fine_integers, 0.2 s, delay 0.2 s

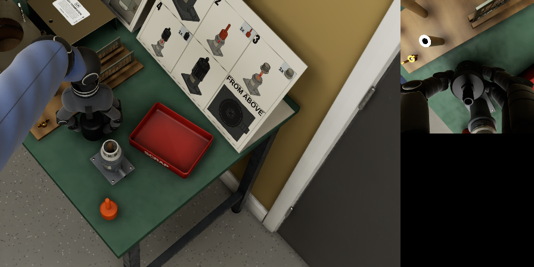R 783 276 40, 0 0 -100, 98 -17 0, 46, tips 0 -35 176, 15 33 178, -15 34 178. Base. Camera 701 -387 1376, 22 38 -90, 94 -34 8
78293,27628,3952,24072,20175,-35,4593,0,-3540,17629,1517,3256,17770,-1517,3350,17792,0,0,0

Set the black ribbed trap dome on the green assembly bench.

78274,27553,3722,24071,20175,-8,3182,0,-2945,17530,1517,2750,17665,-1517,2844,17685,0,-8,0
